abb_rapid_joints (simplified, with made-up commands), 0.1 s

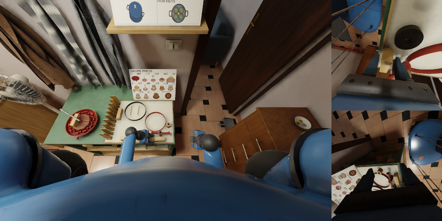R joints -10 -35 144 0 -89 -76, 286 -179 233, 34 6 -94, -94 7 -33, 74. L joints 2 -16 96 33 -81 -94, 328 107 52, 3 -53 -85, 100 6 0, 43. Torso joints 787. Base. Head 0 61. Camera 96 0 936, 49 0 -87, 0 -100 0
T_ROB_R: MoveAbsJ [-9.9,-35.4,144.4,0.3,-89.0,-76.4], v10, fine, tool0;
T_ROB_R: g_MoveTo 73.7;
T_ROB_L: MoveAbsJ [2.2,-16.0,96.0,32.6,-81.1,-94.5], v10, fine, tool0;
T_ROB_L: g_MoveTo 43.1;
Set_torso [787.5];
Set_base [0.0,0.0,0.0];
Set_head [0.0,60.7];

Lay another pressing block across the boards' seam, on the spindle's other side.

T_ROB_L: MoveAbsJ [2.2,-16.0,95.9,32.6,-81.0,-94.5], v10, fine, tool0;
T_ROB_L: g_MoveTo 17.1;
